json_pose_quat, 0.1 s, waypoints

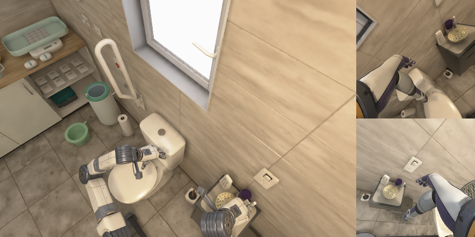R 514 83 1328, 0 0 -100, 100 0 0, 96, tips 15 -12 123, 21 106 124, 4 106 125, -13 107 122, -28 104 102. L 354 448 1179, 0 0 -100, -100 0 0, 96, tips 15 12 123, 21 -106 124, 4 -106 125, -13 -107 122, -28 -104 102. Base. Camera 299 77 2168, 25 46 -85, 88 -48 -1
{"right": {"position": [0.514, 0.083, 1.328], "rotation": [0.002, -0.707, -0.707, -0.001], "gripper": 0.096, "thumb": [0.015, -0.012, 0.123], "index": [0.021, 0.106, 0.124], "middle": [0.004, 0.106, 0.125], "ring": [-0.013, 0.107, 0.122], "little": [-0.028, 0.104, 0.102]}, "left": {"position": [0.354, 0.448, 1.179], "rotation": [0.000, -0.707, 0.707, 0.001], "gripper": 0.096, "thumb": [0.015, 0.012, 0.123], "index": [0.021, -0.106, 0.124], "middle": [0.004, -0.106, 0.125], "ring": [-0.013, -0.107, 0.122], "little": [-0.028, -0.104, 0.102]}, "base": [0.000, 0.000, 0.000]}

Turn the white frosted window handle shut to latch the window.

{"right": {"position": [0.513, 0.085, 1.328], "rotation": [0.000, -0.707, -0.707, 0.000]}, "left": {"position": [0.353, 0.450, 1.179], "rotation": [0.000, -0.707, 0.707, 0.000]}, "base": [-0.015, 0.058, -0.078]}
